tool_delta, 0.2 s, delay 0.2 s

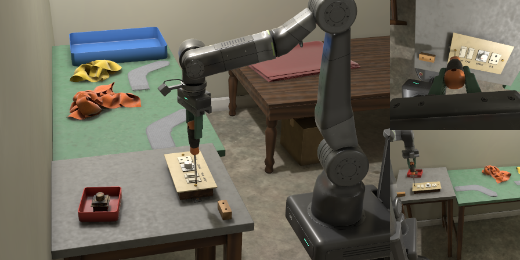R -8 744 1449, 1 100 -1, -49 1 87, 31. Base. Camera 960, 0 45 89, 100 1 0

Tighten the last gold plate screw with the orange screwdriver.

R500498500499499394491 B500500500
